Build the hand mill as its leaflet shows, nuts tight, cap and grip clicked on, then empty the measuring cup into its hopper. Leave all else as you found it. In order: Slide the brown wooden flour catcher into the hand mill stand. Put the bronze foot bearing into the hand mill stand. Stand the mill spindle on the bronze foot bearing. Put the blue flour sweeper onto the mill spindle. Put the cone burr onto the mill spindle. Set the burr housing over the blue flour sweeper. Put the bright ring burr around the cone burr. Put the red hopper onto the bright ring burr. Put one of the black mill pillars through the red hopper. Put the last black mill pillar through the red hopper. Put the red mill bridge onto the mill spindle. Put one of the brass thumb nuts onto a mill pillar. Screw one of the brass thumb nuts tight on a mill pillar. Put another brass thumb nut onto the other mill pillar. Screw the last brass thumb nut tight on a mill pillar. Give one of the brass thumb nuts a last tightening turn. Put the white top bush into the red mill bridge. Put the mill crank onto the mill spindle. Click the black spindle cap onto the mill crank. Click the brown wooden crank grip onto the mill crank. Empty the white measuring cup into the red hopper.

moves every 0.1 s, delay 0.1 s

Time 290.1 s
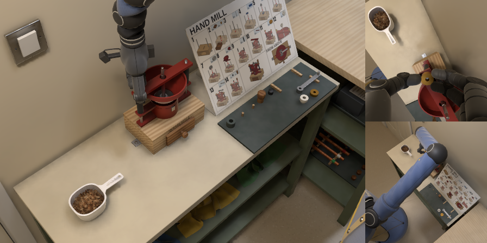C551 R471720455500600500482500598020t500478659i515520661m485520661e558568479

R500499498500514500500t500505497i500497498m500497498
R501499498501520500500t500508496i500496497m500495497
R500499498501533500500t500506498i500497498m500496498
R500498499500545500500t500505498i500496498
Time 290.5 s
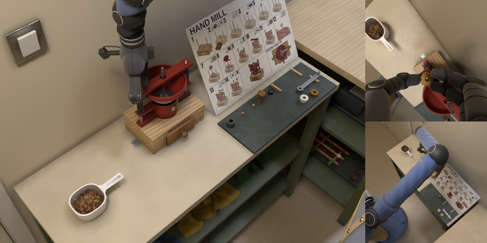C551 R470720455500600500503500600018t500479658i515519660m485519660e559570481

R500498499500550500500t500506497i500495497m500494497e502519514
R500499499500551500500i500494497
R500499499500551501500
R500498499500551501500e503519512
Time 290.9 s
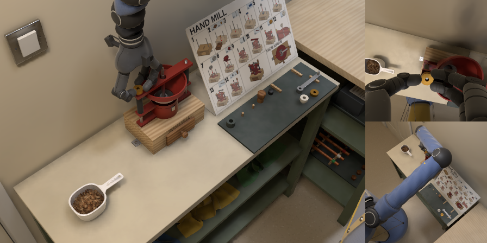C551 R470720455501600500568500574017t500479658i515519660m485519660e560577486

R500499499500551500500
R500498499500551500500
R500498499501551500500e501518509
R500498499501550500500
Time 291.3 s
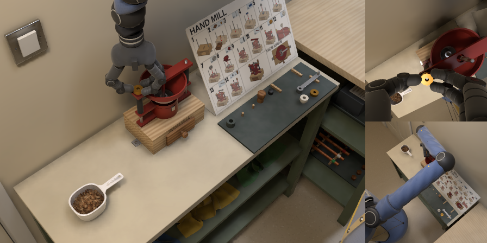C551 R470720456500600499600500506017t500479658i515518660m485519660e562585492

R500499499500549500500e501516508
R501499500500548501500
R501498500501548501500
R501499500500549500500e501517507
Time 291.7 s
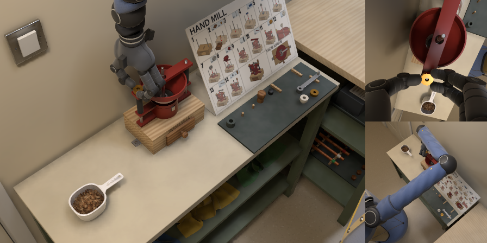C551 R470720456500600500578500437017t500479658i515518660m485519660e563591495

R501499499500549500500
R501498499500549500500
R501498499500548500500e500516505
R501498499500548500500
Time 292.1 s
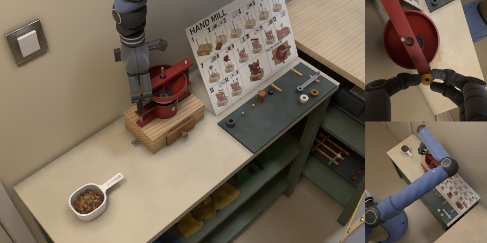C551 R471720456500600500516500401017t500479658i515519660m485519660e564598498

R501498499501549500500e500513504
R501498499501549500500
R501499499500534500500i500494496m500493496
R501498499500514500500
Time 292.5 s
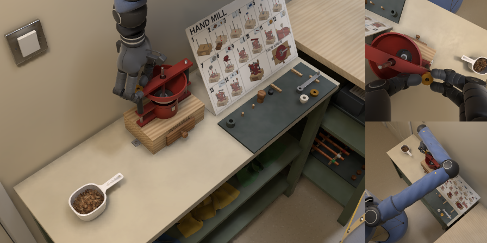C551 R471720456500600500446500416017t500479658i515519660m485519660e565603500

Rt500505498
hold
R501498499500500500500i500494497
R501499499500499500500t500502499i500497499m500497499e499496498
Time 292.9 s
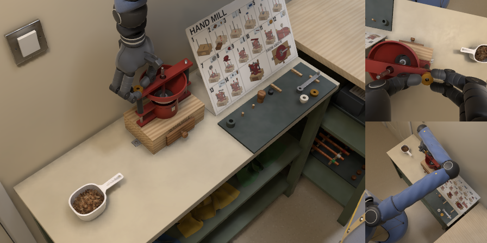C551 R471720456500600500436500423017t500479658i515519660m485520660e565604501

R501499500500498500500t500499500i500501500m500501500e498491496
R501499499500497500500t500498500i500502500m500502500e498491496
R500499499500497500500t500497500i500503500m500503500e498491496
R500497499500497500500t500496500i500504500m500504500e498491496
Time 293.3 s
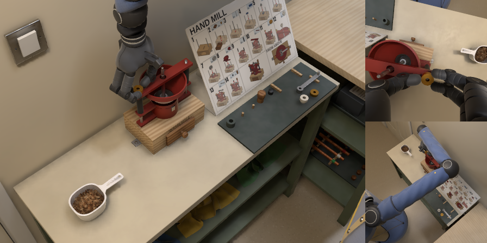C551 R471720456500600500438500422021t500478658i515520660m485521660e565601500

R500494499500496500500t500493500i500509500m500508500e499495498
R500491498i500508500m500506500
R501489498501498500500i500505500
R501487498t500498501i500501500e501492498
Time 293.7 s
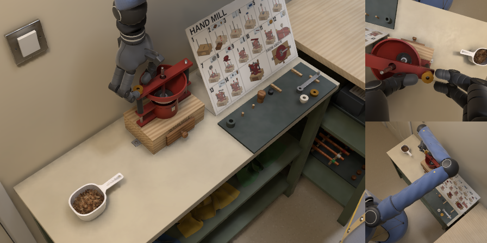C551 R471718456500600500441500419035t500471658i515529660m485528660e565597499

R500486498500500500500e501487496
R500489498e501490497
hold
hold
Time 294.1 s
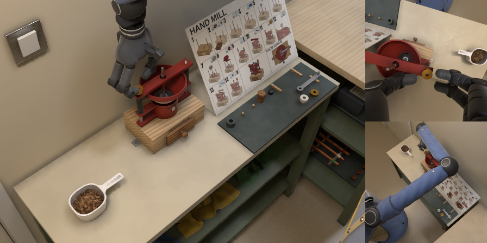C551 R471713456500600500441500419037t500470659i515529660m485529660e565592497

hold
hold
R509491501500497500500
R520482505501494500500
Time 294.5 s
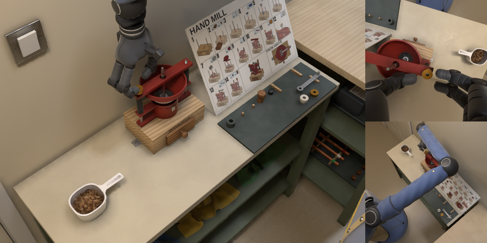C551 R471713456501600500442500419037t500470659i515529660m485529660e565592497

R532474509501490500500
R542471512500485499500
R549474514501478499500e545481515
R554481516501472499500e549483515
